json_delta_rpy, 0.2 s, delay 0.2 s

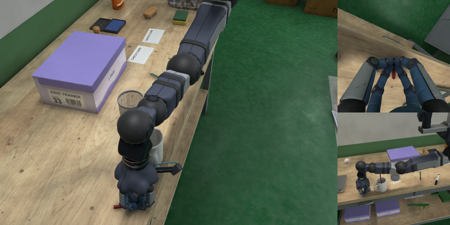R 626 -72 16, 13 -1 -99, 93 -36 13, 7, tips 0 -12 146, 11 1 147, 1 11 146, -11 -1 146. Base. Camera 953 114 698, -68 -21 -70, -30 95 0

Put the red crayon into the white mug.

{"arm": {"position": {"x": 5.4, "y": 0.2, "z": 20.2}, "rotation": {"roll": 0.4, "pitch": -3.7, "yaw": -4.1}, "grip": 0.00, "thumb": {"thumb_x": 0.0, "thumb_y": 1.1, "thumb_z": -0.1}, "index": {"index_x": -1.8, "index_y": 0.0, "index_z": -1.4}, "middle": {"middle_x": 0.0, "middle_y": -2.1, "middle_z": -0.1}, "ring": {"ring_x": 3.1, "ring_y": 0.7, "ring_z": -1.1}}}
